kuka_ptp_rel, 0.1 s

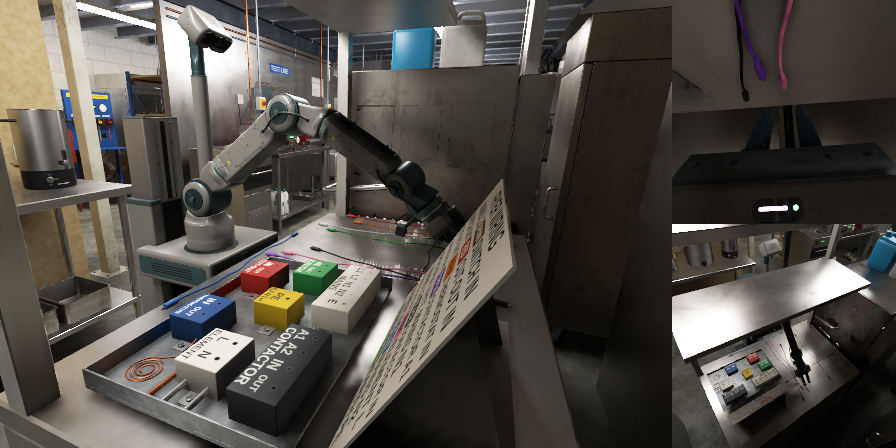R joints -2 46 -9 74 32 17 149, 837 -35 70, 71 2 -70, -3 100 0, 28. Torso joints 438. Base. Camera 865 -839 356, -39 88 -28, 91 41 1

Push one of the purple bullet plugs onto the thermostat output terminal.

PTP_REL {A1 0.70, A2 1.01, A3 0.94, A4 -0.74, A5 0.18, A6 -0.27, A7 -0.84}
GRIP(22.4)
